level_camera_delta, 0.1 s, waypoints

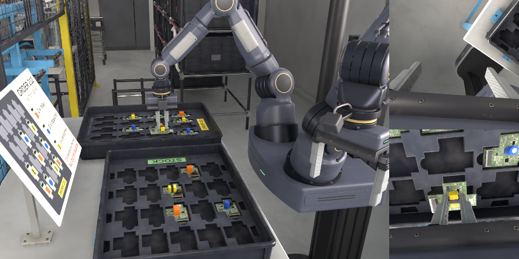R -118 525 1288, 0 100 0, 99 0 17, 18. L 276 349 579, 0 100 1, -61 0 79, 110. Base. Camera 624, 0 39 92, 100 -1 0

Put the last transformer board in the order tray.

R500503500500499500492 L500500500500502500500 B501500500
